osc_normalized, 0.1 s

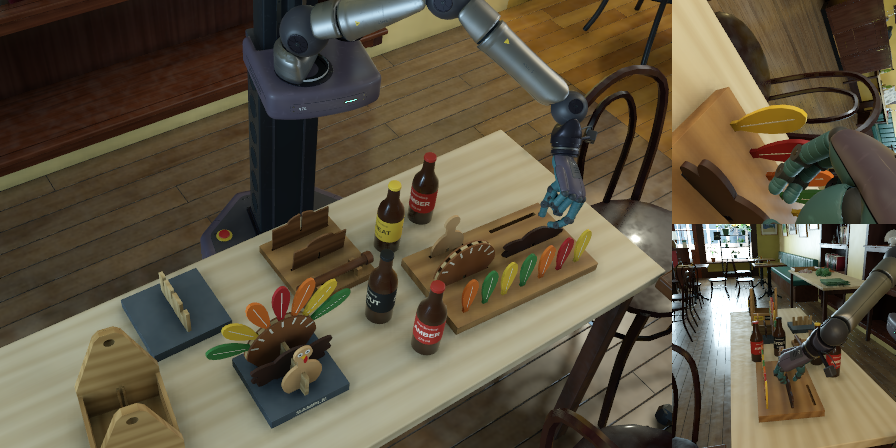R 594 394 104, 9 -50 -86, 98 18 0, 20, tips 15 29 124, 23 64 125, 6 64 125, -10 40 66, -21 39 59. Base. Camera 1608 -523 1401, -63 26 -73, 33 94 5

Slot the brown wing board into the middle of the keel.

[0.000, -0.001, -0.002, 0.000, 0.000, 0.000, 0.59, 0.000, 0.000, 0.000, 0.000, 0.000, 0.000, 0.000, 0.000, 0.000, 0.000, 0.000, 0.000, 0.000, 0.000, 0.000, 0.000, 0.000, 0.000]
